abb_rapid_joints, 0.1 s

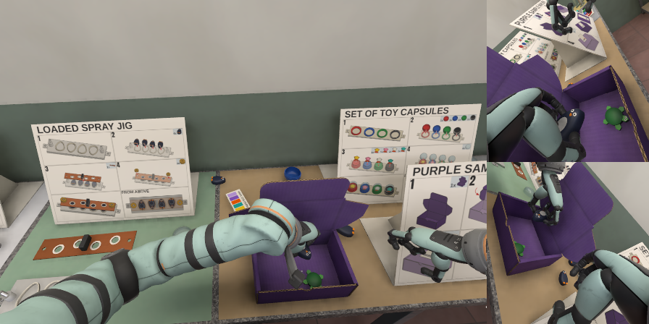R joints 7 53 3 131 95 -93 22, 380 -270 953, 2 2 -100, 74 67 3, 28, tips 13 11 91, 13 67 92, 5 37 62. L joints 45 16 -51 112 57 -100 60, 395 -70 906, 2 -1 -100, -69 72 -2, 16, tips 14 -20 91, 14 -59 91, 5 -38 53. Torso joints 274. Base. Camera 128 12 1408, 73 12 -67, 15 -99 -2
T_ROB_R: MoveAbsJ [7.3,53.0,3.1,131.1,94.6,-93.2,22.5], vmax, fine, tool0;
T_ROB_R: g_MoveTo 28.1;
T_ROB_R: Set_thumb [12.6,11.0,90.9];
T_ROB_R: Set_index [13.0,66.9,91.7];
T_ROB_R: Set_middle [5.3,36.6,62.4];
T_ROB_L: MoveAbsJ [45.1,15.5,-50.8,111.8,56.7,-99.9,59.5], vmax, fine, tool0;
T_ROB_L: g_MoveTo 16.5;
T_ROB_L: Set_thumb [13.8,-19.6,91.4];
T_ROB_L: Set_index [14.0,-59.1,91.2];
T_ROB_L: Set_middle [5.4,-38.3,52.5];
Set_torso [273.6];
Set_base [0.0,0.0,0.0];

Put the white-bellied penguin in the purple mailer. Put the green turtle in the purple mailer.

T_ROB_R: MoveAbsJ [7.3,53.0,3.2,131.1,94.6,-93.2,22.5], vmax, fine, tool0;
T_ROB_R: g_MoveTo 27.8;
T_ROB_R: Set_thumb [12.0,11.1,90.8];
T_ROB_R: Set_index [12.7,67.0,91.7];
T_ROB_R: Set_middle [5.3,36.6,62.5];
T_ROB_L: MoveAbsJ [46.5,17.5,-50.6,107.6,60.2,-90.5,46.3], vmax, fine, tool0;
T_ROB_L: g_MoveTo 1.4;
T_ROB_L: Set_thumb [14.2,-26.2,89.9];
T_ROB_L: Set_index [15.1,-52.0,88.7];
T_ROB_L: Set_middle [5.4,-37.8,52.9];
Set_base [0.0,-0.1,0.0];
